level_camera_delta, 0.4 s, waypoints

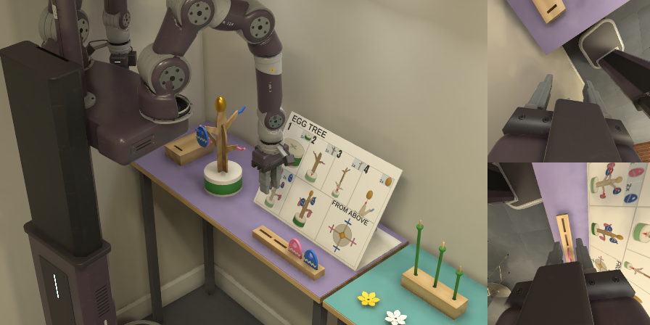R 67 1173 1698, 0 100 1, 74 -1 67, 29. L -365 1039 2025, 0 100 1, -2 1 -100, 61. Base. Camera 2130, 0 54 84, 100 0 0

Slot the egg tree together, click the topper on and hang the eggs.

R552573410499503499500 L501500499 B500500500
